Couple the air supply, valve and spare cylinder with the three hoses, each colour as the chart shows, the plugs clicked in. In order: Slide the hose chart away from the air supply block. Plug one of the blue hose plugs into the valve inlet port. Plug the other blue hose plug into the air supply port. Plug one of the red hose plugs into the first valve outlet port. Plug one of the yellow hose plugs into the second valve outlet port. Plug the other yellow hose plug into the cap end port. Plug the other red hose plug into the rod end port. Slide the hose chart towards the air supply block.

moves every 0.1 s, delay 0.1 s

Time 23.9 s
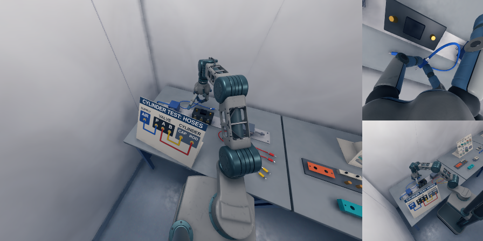C553 R534653409502600501427501568007t500488656i626500636m500513656r377500638e545573342

R480501444501486499500
R480511446500486499500
R483522452500485499500
R489533467500486499500
R494537483500489500500
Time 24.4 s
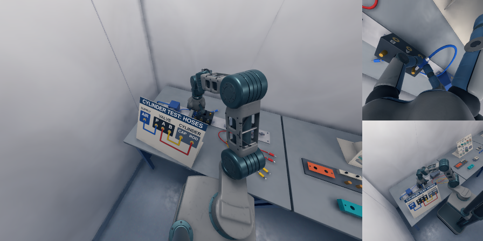C553 R523659383503600505412500547007t500488656i626500635m500513656r377500638e543557322

R498534495500493500500
R500526500501495500500
R501514501
R501505501500499500500
hold
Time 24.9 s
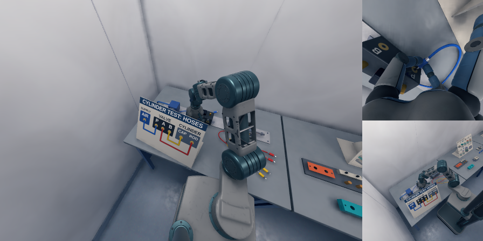C553 R522673381503600506407500538007t500488656i626500635m500513656r377500638e541560326

hold
hold
R500503503
R500506506
R501505506
R502502505
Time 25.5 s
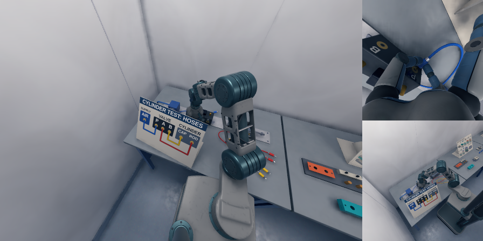C553 R523674382503600506407501538007t500488656i626500635m500513656r377500638e541562327

R502499504
R501499504
R501499505
R502498506
R502498507
